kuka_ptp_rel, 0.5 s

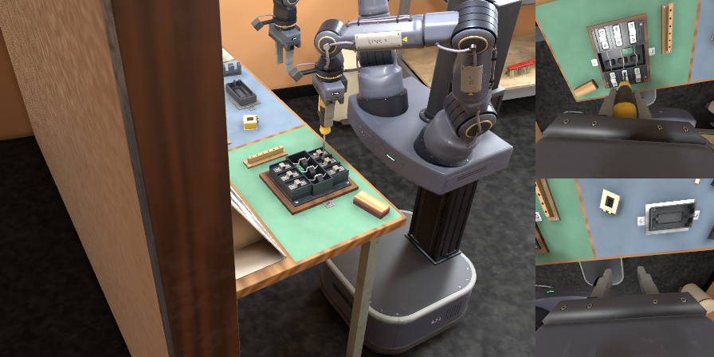R joints -46 -2 -48 114 -23 69 7, 339 -290 1028, 0 0 -100, 0 -100 0, 45. L joints -14 26 24 93 -26 78 30, 415 56 1060, -1 1 -100, -26 -97 0, 29. Torso joints 500. Base. Camera 1146 1092 1915, -36 -67 -64, -88 48 0

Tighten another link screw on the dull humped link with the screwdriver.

L: PTP_REL {A1 8.92, A2 2.17, A3 12.19, A4 -0.02, A5 -4.72, A6 2.03, A7 -53.33}
L: GRIP(0.3)
